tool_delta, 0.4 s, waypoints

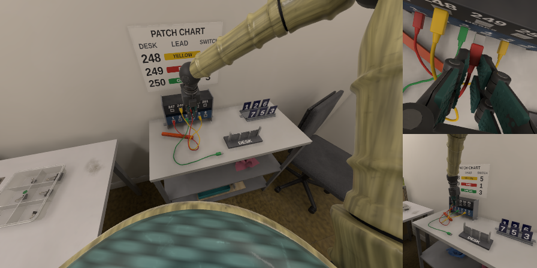R -54 457 581, -5 98 21, 97 -1 26, 13. Camera 610, 0 73 68, 100 0 0

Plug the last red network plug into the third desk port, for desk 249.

R511500502500500501494
